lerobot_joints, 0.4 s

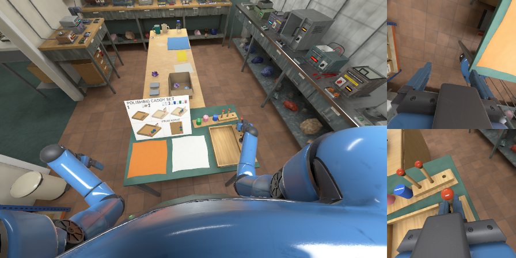R joints 32 6 84 20 -43 -27, 577 -470 81, 74 -19 -64, -25 -97 0, 11. L joints 40 15 100 0 -115 -40, 410 493 156, 0 0 -100, 0 -100 0, 94. Torso joints 836. Base. Head -12 57. Camera 98 -14 869, 53 -11 -84, -21 -98 0
{"right_j1.pos": 32.5, "right_j2.pos": 6.1, "right_j3.pos": 83.5, "right_j4.pos": 20.3, "right_j5.pos": -42.7, "right_j6.pos": -26.7, "right_grip.pos": 12, "left_j1.pos": 40.0, "left_j2.pos": 14.6, "left_j3.pos": 100.4, "left_j4.pos": 0.0, "left_j5.pos": -115.0, "left_j6.pos": -40.0, "left_grip.pos": 100, "t1.pos": 836.1, "forward.pos": 0.0, "left.pos": 0.0, "turn_left.pos": 0.0, "pan.pos": -12.0, "tilt.pos": 57.1}

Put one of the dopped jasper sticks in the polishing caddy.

{"right_j1.pos": 32.5, "right_j2.pos": 6.5, "right_j3.pos": 79.0, "right_j4.pos": 22.0, "right_j5.pos": -38.9, "right_j6.pos": -29.0, "right_grip.pos": 9, "left_j1.pos": 40.1, "left_j2.pos": 14.6, "left_j3.pos": 100.4, "left_j4.pos": 0.0, "left_j5.pos": -115.0, "left_j6.pos": -40.1, "left_grip.pos": 100, "t1.pos": 836.1, "forward.pos": 0.0, "left.pos": -0.1, "turn_left.pos": 0.0, "pan.pos": -12.0, "tilt.pos": 57.1}
